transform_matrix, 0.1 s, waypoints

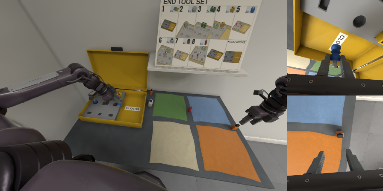R 589 -398 134, 0 0 -100, 38 -92 0, 50. L 466 341 132, 30 -43 -85, 81 58 0, 23. Base. Head 22 45. Camera 131 31 609, 65 26 -71, 37 -93 0
right matrix: 0.924 0.383 0.003 0.589 0.383 -0.924 0.000 -0.398 0.003 0.001 -1.000 0.134; gripper: 0.050
left matrix: -0.498 0.813 0.303 0.466 0.690 0.583 -0.429 0.341 -0.525 -0.004 -0.851 0.132; gripper: 0.023
base: 0.000 0.000 0.000
head: 0.382 0.784

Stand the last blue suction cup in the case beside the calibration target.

right matrix: 0.920 0.393 0.002 0.589 0.393 -0.920 0.005 -0.399 0.004 -0.003 -1.000 0.133
left matrix: -0.444 0.792 0.419 0.476 0.570 0.610 -0.550 0.385 -0.691 -0.006 -0.723 0.113; gripper: 0.021
head: 0.384 0.793
